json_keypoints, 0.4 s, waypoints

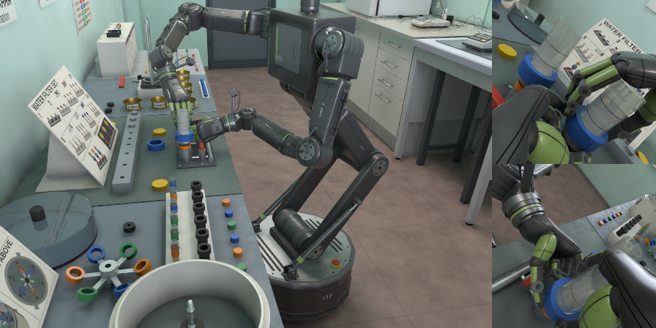R 460 -80 889, 0 -1 -100, -15 99 -1, 51, tips 14 12 124, 21 80 126, 4 77 126, -12 71 122, -27 84 109. L 451 -78 859, 61 -76 -22, -78 -63 1, 28, tips 15 -18 124, 15 -78 125, 6 -45 63, -10 -43 56, -22 -42 51. Base. Camera 822 1194 1409, -38 -80 -47, -90 43 1
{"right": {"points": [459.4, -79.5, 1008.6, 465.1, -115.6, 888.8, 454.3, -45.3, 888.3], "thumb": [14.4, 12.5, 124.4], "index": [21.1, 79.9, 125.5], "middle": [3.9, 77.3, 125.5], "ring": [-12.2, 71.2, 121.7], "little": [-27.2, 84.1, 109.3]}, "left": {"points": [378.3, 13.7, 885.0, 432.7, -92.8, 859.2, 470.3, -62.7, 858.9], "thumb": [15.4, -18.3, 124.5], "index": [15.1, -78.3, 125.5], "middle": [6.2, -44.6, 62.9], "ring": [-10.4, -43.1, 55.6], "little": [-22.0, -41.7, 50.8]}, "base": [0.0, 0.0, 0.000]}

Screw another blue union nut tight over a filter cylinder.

{"right": {"points": [459.3, -80.5, 1008.3, 451.5, -107.3, 888.2, 469.0, -53.4, 888.4], "thumb": [17.6, 45.2, 117.3], "index": [20.0, 59.3, 122.0], "middle": [4.7, 66.0, 122.9]}, "left": {"points": [377.3, 11.9, 885.4, 439.1, -88.9, 859.1, 464.4, -68.1, 859.1], "thumb": [17.8, -35.3, 121.4], "index": [16.7, -60.5, 122.5], "ring": [-10.7, -43.4, 55.4], "little": [-21.4, -40.7, 51.4]}, "base": [0.4, 0.3, 0.000]}
